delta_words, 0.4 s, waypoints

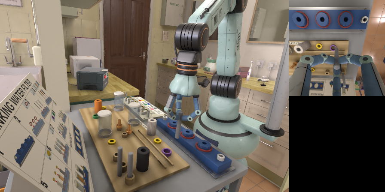R 129 229 478, 0 100 0, -2 0 -100, 9, tips 0 -13 132, 11 6 132, -10 6 132. Base. Camera 382, 2 31 95, 100 -6 0

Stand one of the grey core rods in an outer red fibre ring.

R right 84 down 8 away 16 tipaway 0 close 9t500505497i494497496m506497496 B500500500
